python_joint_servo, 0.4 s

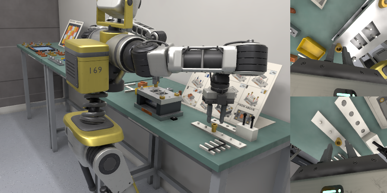R joints 105 59 -118 122 -91 73 -3, 367 -236 60, 0 0 -100, 90 -44 0, 40. L joints 109 45 -107 127 -82 79 23, 337 145 123, 0 0 -100, -83 -56 0, 23. Torso joints 423. Base. Camera -422 -959 488, 51 80 -32, 85 -52 4
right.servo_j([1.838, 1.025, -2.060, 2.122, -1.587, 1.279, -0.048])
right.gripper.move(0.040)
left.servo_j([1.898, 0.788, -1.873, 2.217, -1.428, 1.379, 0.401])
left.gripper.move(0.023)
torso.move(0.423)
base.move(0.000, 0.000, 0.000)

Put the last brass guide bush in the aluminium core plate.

right.servo_j([1.826, 1.025, -2.066, 2.121, -1.600, 1.269, -0.046])
left.servo_j([1.883, 0.787, -1.881, 2.218, -1.448, 1.369, 0.405])
left.gripper.move(0.012)
